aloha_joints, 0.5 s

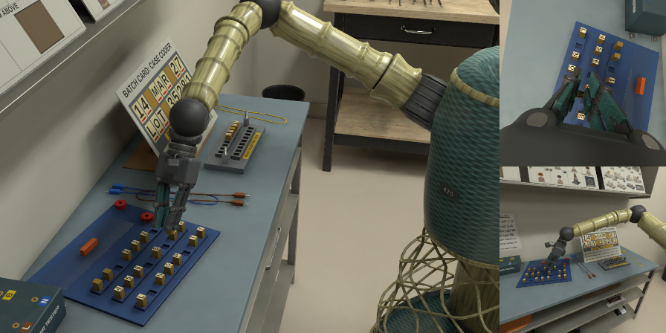R joints 128 45 50 100 108 44 11, 860 -209 113, 44 30 -85, 57 -82 0, 15. Torso joints 451. Base. Camera 1295 830 939, -45 -72 -52, -85 53 1
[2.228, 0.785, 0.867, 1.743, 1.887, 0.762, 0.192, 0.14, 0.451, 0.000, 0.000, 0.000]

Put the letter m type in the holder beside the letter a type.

[2.349, 1.034, 0.815, 1.922, 1.855, 0.850, 0.089, 0.08, 0.451, 0.000, 0.000, 0.000]
